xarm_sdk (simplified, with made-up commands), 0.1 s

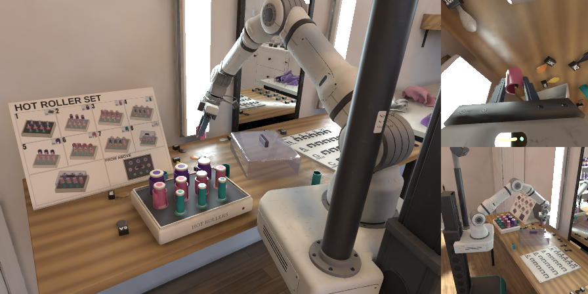R 676 252 81, 5 34 -94, -99 10 -2, 35. Base. Camera -446 467 533, 88 -23 -41, -24 -97 3
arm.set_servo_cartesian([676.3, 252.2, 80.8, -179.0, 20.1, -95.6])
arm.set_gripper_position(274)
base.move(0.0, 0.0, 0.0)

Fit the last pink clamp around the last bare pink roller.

arm.set_servo_cartesian([622.8, 254.1, 101.0, -179.4, 19.8, -84.6])
arm.set_gripper_position(198)
